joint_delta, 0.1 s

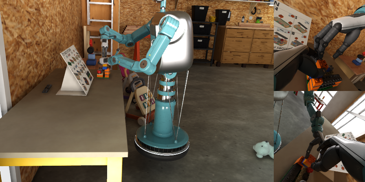R joints 56 29 -41 94 77 -85 -41, 495 -111 898, 0 0 -100, 7 100 0, 46, tips 15 16 124, 21 77 125, 4 77 125. L joints 33 14 -52 92 33 -25 69, 496 -105 846, -4 -91 -42, -100 5 0, 26, tips 16 -28 124, 22 -68 125, 5 -69 125. Torso joints 275. Base. Camera 442 1774 1223, -11 -95 -31, -99 10 5

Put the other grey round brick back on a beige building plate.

R499499499494502500491501t500500500i500500500m500499501 L499499498495499502498485t500477493i498516495m500507497 B500500500
